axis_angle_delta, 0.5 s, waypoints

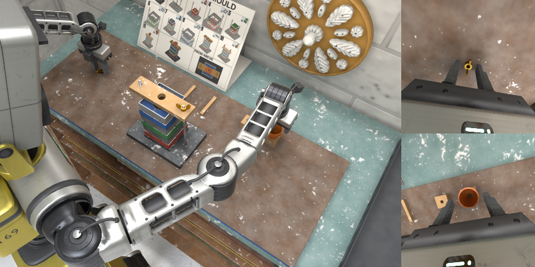R 681 -163 957, 29 8 -95, 28 -96 0, 68. L 395 445 880, -1 0 -100, 38 -93 0, 37. Base. Camera 96 -516 1893, 34 42 -84, 78 -62 0

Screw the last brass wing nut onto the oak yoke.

right position: 0.0 0.0 0.0
left position: 0.0 0.0 -0.3; rotation: -0.29 -0.89 -0.35 0.1; gripper: 0.8
base: 0.0 0.0 0.0
